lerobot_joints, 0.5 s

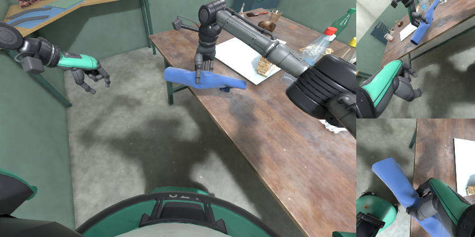R joints 80 14 -70 61 68 -96 44, 552 -47 153, -57 1 -82, 82 -2 -57, 27, tips 20 18 125, 19 63 127, 4 58 127, -13 55 122, -28 52 109. L joints 30 84 -25 114 99 -58 -23, 445 304 193, -1 0 -100, -70 72 0, 20, tips 15 -22 124, 16 -72 125, 6 -43 74, -10 -41 66, -21 -39 60. Torso joints 284. Base. Head 4 52. Camera 111 5 526, 55 4 -84, 6 -100 -1
{"right_j1.pos": 80.4, "right_j2.pos": 13.9, "right_j3.pos": -69.7, "right_j4.pos": 60.7, "right_j5.pos": 67.7, "right_j6.pos": -95.7, "right_j7.pos": 44.1, "right_grip.pos": 29, "right_thumb_x.pos": 20.1, "right_thumb_y.pos": 18.0, "right_thumb_z.pos": 124.8, "right_index_x.pos": 18.8, "right_index_y.pos": 62.8, "right_index_z.pos": 126.7, "right_middle_x.pos": 4.4, "right_middle_y.pos": 58.2, "right_middle_z.pos": 126.6, "right_ring_x.pos": -12.5, "right_ring_y.pos": 55.2, "right_ring_z.pos": 122.1, "right_little_x.pos": -28.1, "right_little_y.pos": 51.6, "right_little_z.pos": 109.4, "left_j1.pos": 30.1, "left_j2.pos": 83.8, "left_j3.pos": -25.0, "left_j4.pos": 114.0, "left_j5.pos": 99.0, "left_j6.pos": -58.2, "left_j7.pos": -22.9, "left_grip.pos": 21, "left_thumb_x.pos": 14.6, "left_thumb_y.pos": -22.1, "left_thumb_z.pos": 123.8, "left_index_x.pos": 15.6, "left_index_y.pos": -71.7, "left_index_z.pos": 125.2, "left_middle_x.pos": 6.0, "left_middle_y.pos": -43.5, "left_middle_z.pos": 74.1, "left_ring_x.pos": -9.9, "left_ring_y.pos": -40.6, "left_ring_z.pos": 66.0, "left_little_x.pos": -21.4, "left_little_y.pos": -39.1, "left_little_z.pos": 59.7, "t1.pos": 284.2, "forward.pos": 0.0, "left.pos": 0.0, "turn_left.pos": 0.0, "pan.pos": 3.7, "tilt.pos": 51.8}

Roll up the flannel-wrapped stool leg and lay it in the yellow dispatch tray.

{"right_j1.pos": 80.5, "right_j2.pos": 13.9, "right_j3.pos": -69.7, "right_j4.pos": 60.5, "right_j5.pos": 67.8, "right_j6.pos": -95.6, "right_j7.pos": 44.0, "right_grip.pos": 13, "right_thumb_x.pos": 18.2, "right_thumb_y.pos": 52.8, "right_thumb_z.pos": 114.5, "right_index_x.pos": 19.5, "right_index_y.pos": 40.8, "right_index_z.pos": 118.7, "right_middle_x.pos": 4.7, "right_middle_y.pos": 46.2, "right_middle_z.pos": 121.2, "right_ring_x.pos": -11.9, "right_ring_y.pos": 50.6, "right_ring_z.pos": 120.2, "right_little_x.pos": -27.6, "right_little_y.pos": 51.9, "right_little_z.pos": 108.8, "left_j1.pos": 30.2, "left_j2.pos": 83.6, "left_j3.pos": -25.1, "left_j4.pos": 114.0, "left_j5.pos": 98.9, "left_j6.pos": -58.4, "left_j7.pos": -22.8, "left_grip.pos": 21, "left_thumb_x.pos": 14.6, "left_thumb_y.pos": -22.2, "left_thumb_z.pos": 123.9, "left_index_x.pos": 15.2, "left_index_y.pos": -71.2, "left_index_z.pos": 125.1, "left_middle_x.pos": 5.9, "left_middle_y.pos": -43.6, "left_middle_z.pos": 74.1, "left_ring_x.pos": -9.9, "left_ring_y.pos": -40.7, "left_ring_z.pos": 66.2, "left_little_x.pos": -20.7, "left_little_y.pos": -39.4, "left_little_z.pos": 58.9, "t1.pos": 284.2, "forward.pos": 5.0, "left.pos": 1.1, "turn_left.pos": 0.1, "pan.pos": 3.6, "tilt.pos": 51.8}
